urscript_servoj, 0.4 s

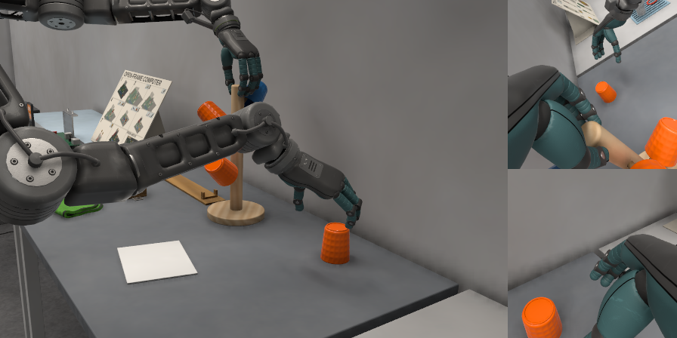R joints 14 35 -10 90 12 -57 79, 635 -419 933, 41 29 -86, 58 -81 0, 81, tips 15 -1 125, 21 95 126, 4 95 125, -13 96 121. L joints 81 -3 -68 32 97 -72 -56, 666 -70 1107, 0 -1 -100, -9 100 -1, 22, tips 16 -29 124, 21 -67 125, 4 -65 124, -12 -62 122. Torso joints 453. Base. Camera 7 -1094 1262, 55 79 -27, 82 -56 2
servoj([0.2390, 0.6132, -0.1771, 1.5662, 0.2113, -1.0019, 1.3744]) # right
rq_move(39) # right
set_thumb([0.015, -0.001, 0.125]) # right
set_index([0.021, 0.095, 0.126]) # right
set_middle([0.004, 0.095, 0.125]) # right
set_ring([-0.013, 0.096, 0.121]) # right
servoj([1.4172, -0.0532, -1.1841, 0.5616, 1.6862, -1.2525, -0.9790]) # left
rq_move(196) # left
set_thumb([0.016, -0.029, 0.124]) # left
set_index([0.021, -0.067, 0.125]) # left
set_middle([0.004, -0.065, 0.124]) # left
set_ring([-0.012, -0.062, 0.122]) # left
set_torso([0.453])
set_base([0.000, 0.000, 0.0000])

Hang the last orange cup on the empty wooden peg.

servoj([0.2401, 0.6130, -0.1773, 1.5656, 0.2122, -1.0019, 1.3738]) # right
rq_move(38) # right
set_middle([0.004, 0.095, 0.126]) # right
servoj([1.4274, -0.0786, -1.1749, 0.5079, 1.6953, -1.2757, -1.0333]) # left
rq_move(237) # left
set_thumb([0.017, -0.045, 0.119]) # left
set_index([0.021, -0.054, 0.122]) # left
set_middle([0.005, -0.061, 0.123]) # left
set_base([0.000, 0.000, -0.0004])
